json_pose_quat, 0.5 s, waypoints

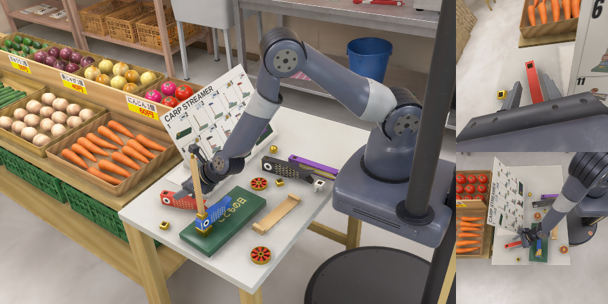R 566 343 68, 74 19 -64, 25 -97 0, 46. Base. Camera -237 1032 948, 53 -61 -59, -79 -60 -10
{"arm": {"position": [0.566, 0.343, 0.068], "rotation": [0.054, -0.899, -0.112, -0.420], "gripper": 0.046}, "base": [0.000, 0.000, 0.000]}

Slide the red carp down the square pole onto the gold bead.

{"arm": {"position": [0.582, 0.347, 0.031]}}
